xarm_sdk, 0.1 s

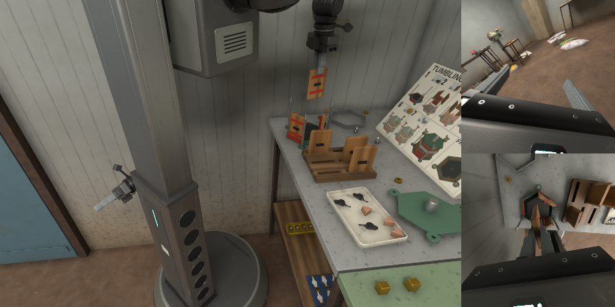R 481 -161 1121, 0 0 -100, -39 -92 0, 11. L -285 219 747, -99 -1 -14, 8 77 -63, 110. Base. Camera -393 -610 1422, 56 60 -57, 71 -71 -5
right.set_servo_cartesian([480.6, -160.6, 1121.2, 179.9, -0.1, -22.7])
right.set_gripper_position(86)
left.set_servo_cartesian([-285.1, 219.1, 747.0, -102.6, -49.5, 100.1])
left.set_gripper_position(850)
base.move(0.0, 0.0, 0.0)

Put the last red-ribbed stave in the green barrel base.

right.set_servo_cartesian([481.1, -158.4, 1121.1, 179.9, -0.1, -17.2])
right.set_gripper_position(1)
left.set_servo_cartesian([-285.1, 219.2, 746.9, -102.6, -49.5, 100.2])
